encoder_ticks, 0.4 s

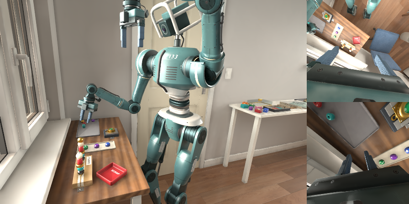R joints 9 9 20 109 5 -107 -56, 417 -392 883, 22 -10 -97, -59 78 -21, 39. L joints 143 18 -101 89 139 -99 70, 351 37 1335, 0 0 -100, 0 100 0, 110. Torso joints 472. Base. Camera 751 637 1287, -64 -72 -26, -75 65 4
2152,2154,2275,3289,2102,834,1409,39,3670,2257,904,3058,3635,926,2840,110,472,0,0,2048

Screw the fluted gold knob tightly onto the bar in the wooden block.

2224,2190,2447,3139,2075,812,1559,39,3671,2256,904,3058,3635,926,2840,110,472,0,0,2048
